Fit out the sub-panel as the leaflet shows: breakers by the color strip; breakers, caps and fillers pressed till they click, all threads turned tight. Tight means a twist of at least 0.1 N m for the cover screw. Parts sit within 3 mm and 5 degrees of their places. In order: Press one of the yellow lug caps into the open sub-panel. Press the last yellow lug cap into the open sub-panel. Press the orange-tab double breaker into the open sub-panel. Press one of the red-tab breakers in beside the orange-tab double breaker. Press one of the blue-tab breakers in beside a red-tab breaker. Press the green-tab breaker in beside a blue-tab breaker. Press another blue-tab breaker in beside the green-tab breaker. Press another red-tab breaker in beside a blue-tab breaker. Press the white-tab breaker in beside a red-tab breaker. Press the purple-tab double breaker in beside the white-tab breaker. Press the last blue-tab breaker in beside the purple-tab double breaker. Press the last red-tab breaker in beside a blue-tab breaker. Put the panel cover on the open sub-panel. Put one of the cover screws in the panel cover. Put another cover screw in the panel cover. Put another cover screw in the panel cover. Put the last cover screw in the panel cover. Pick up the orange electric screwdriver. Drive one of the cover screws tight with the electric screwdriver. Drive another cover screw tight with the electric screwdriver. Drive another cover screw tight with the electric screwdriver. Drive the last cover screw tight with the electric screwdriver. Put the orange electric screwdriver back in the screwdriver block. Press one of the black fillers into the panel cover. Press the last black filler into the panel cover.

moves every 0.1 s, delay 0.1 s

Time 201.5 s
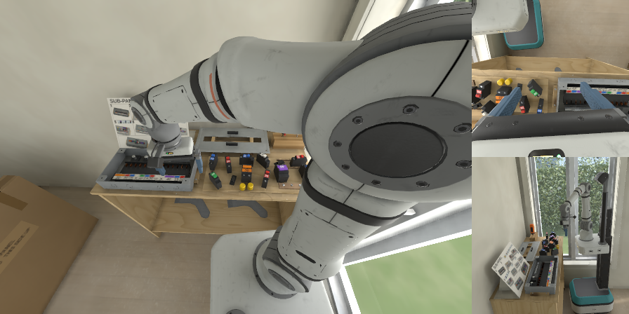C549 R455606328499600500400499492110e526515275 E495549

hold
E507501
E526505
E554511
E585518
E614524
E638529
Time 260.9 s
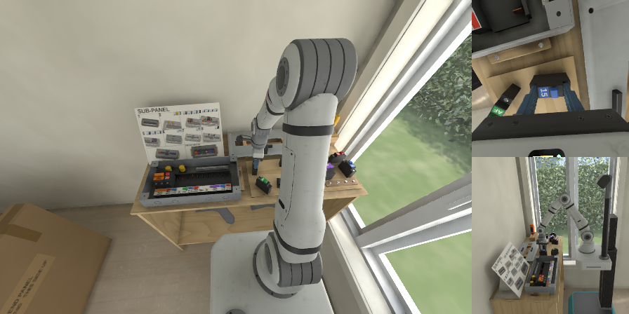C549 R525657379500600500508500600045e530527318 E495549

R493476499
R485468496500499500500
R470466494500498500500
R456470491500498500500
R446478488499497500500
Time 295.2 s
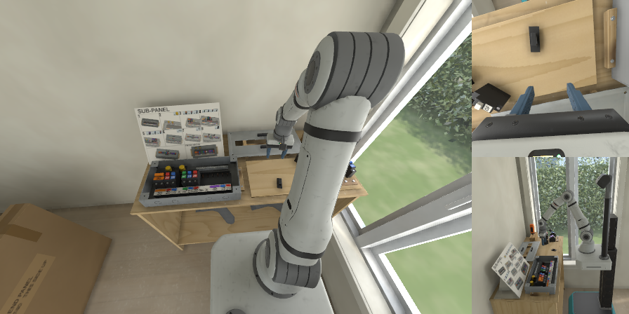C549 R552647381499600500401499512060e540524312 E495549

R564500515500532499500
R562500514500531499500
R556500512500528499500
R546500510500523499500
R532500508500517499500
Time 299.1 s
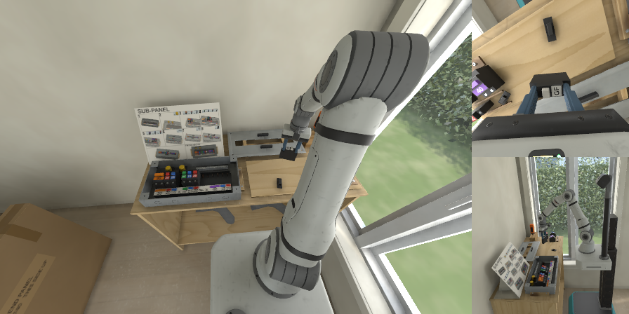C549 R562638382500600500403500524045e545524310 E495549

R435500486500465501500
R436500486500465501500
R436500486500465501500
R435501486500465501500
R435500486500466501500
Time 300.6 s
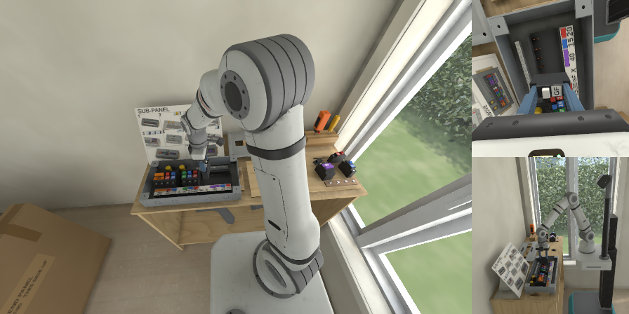C549 R463642362501600500502500400045e509524303 E495549

R491517499
R498509500500499500500
hold
R500500500
hold
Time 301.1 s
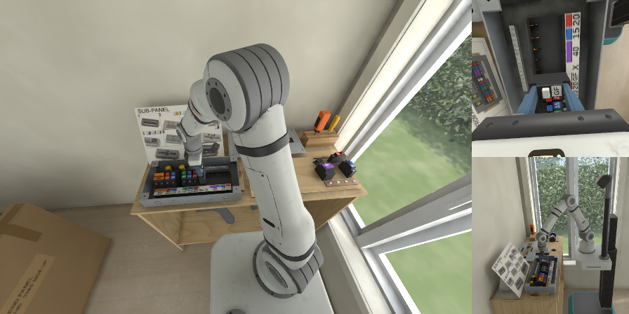C549 R459648361500600500508500400045e503527307 E495549

hold
R497502500
R494505499
R494509499
R497511500
R499511500
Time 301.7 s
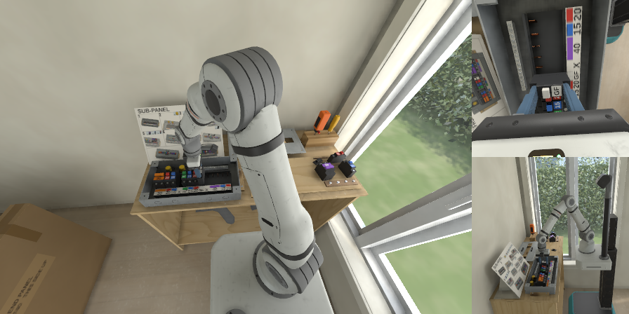C549 R457651361500600500508500400045e501528308 E495549

R500511500
R500511499
R500511500
R500510500
R500509500
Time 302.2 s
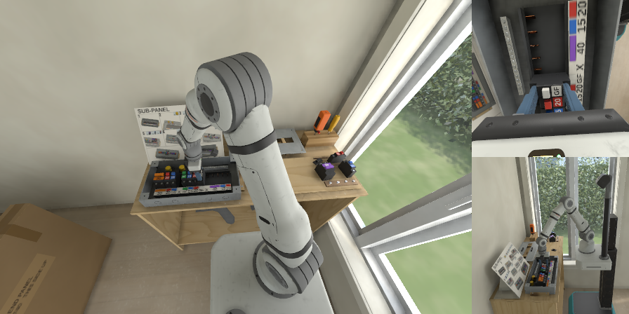C549 R457657361500600500508500400045e499531311 E495549

R500510500
R500512501
R500513501
hold
hold
R500506501500500500510
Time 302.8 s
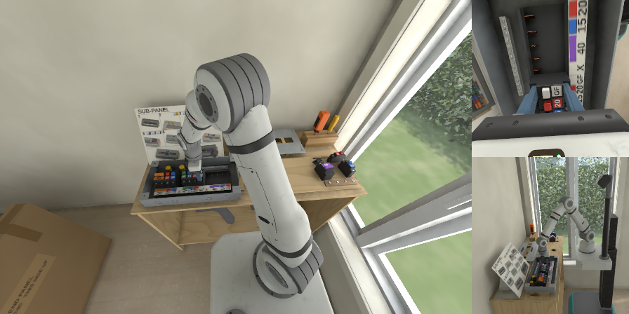C548 R456658361500600500508500400045e498531313 E495549

R500501501
R500499501
hold
hold
R500498499
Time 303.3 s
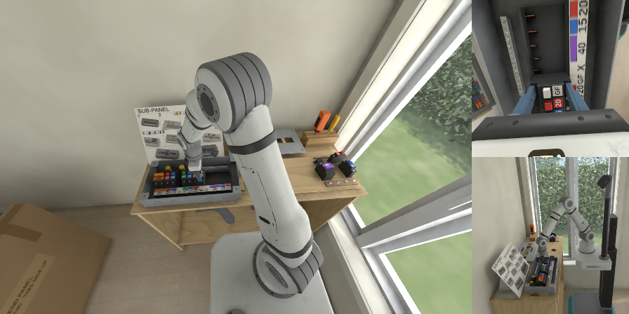C549 R457657361500600500508500400055e499531311 E495549

R501494500
R504488500500500500505
R515480501
R528477501
R545482502499499500500
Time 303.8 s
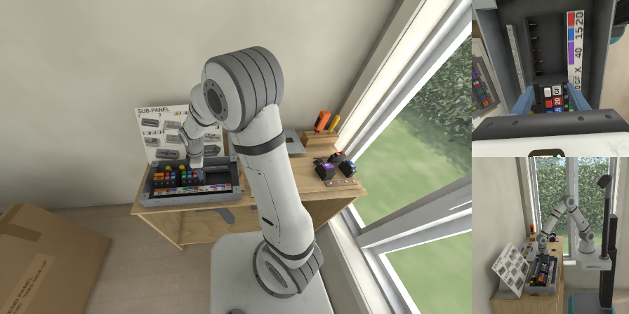C549 R461651361500600500508500400060e502528309 E495549

R557490504
R563496504500499500500
R564499504
R565500504500499499500
R565500504500498499500
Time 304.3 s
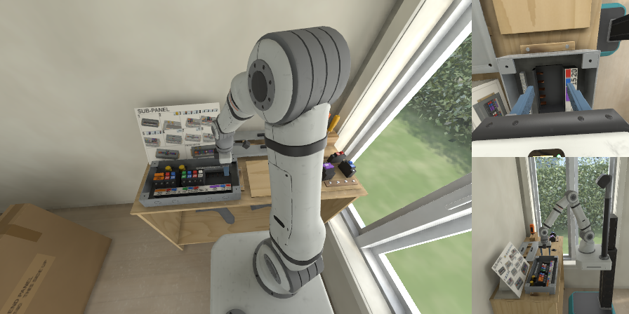C549 R492647363499600500510500400060e517522303 E495549

R564500504
R564500504
R565500504500499499500
R565501505
R564501505500499499500
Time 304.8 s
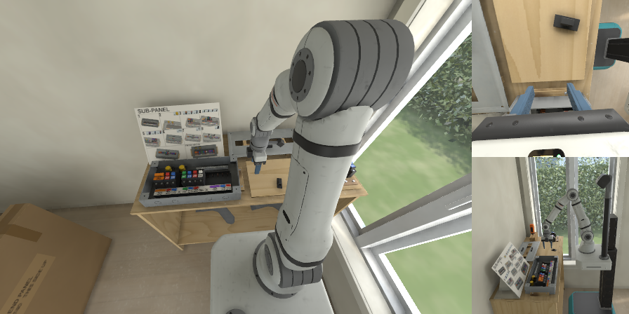C549 R526647365499600500512500401060e530520301 E495549

R564500505500499499500
R565500504500499499500
R565500504500499500500
R565500505500499500500
R565500506500498499500
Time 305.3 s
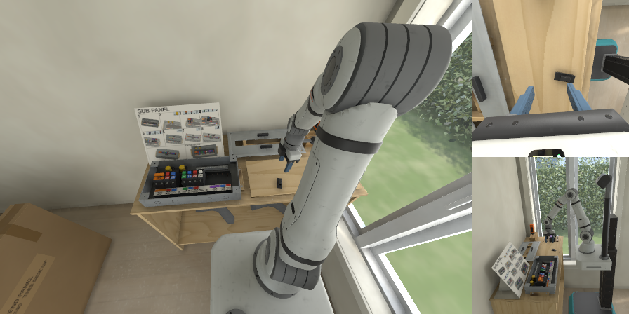C549 R560647367499600500514500401060e542521303 E495549

R565501506
R565500505
R565500505500499499500
R564500505
R557501505500499499500
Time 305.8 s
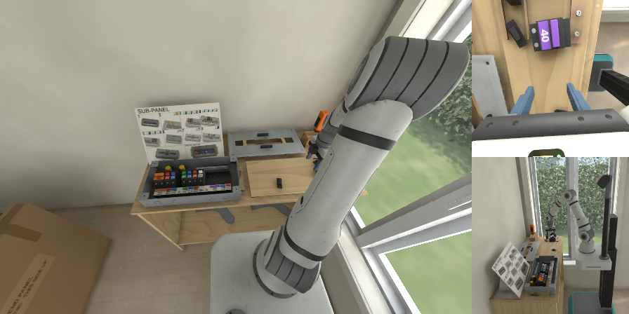C549 R594647369499600500516500401060e556525309 E495549

R548501504
R533500503500499499500
R520500502
R509500501
hold
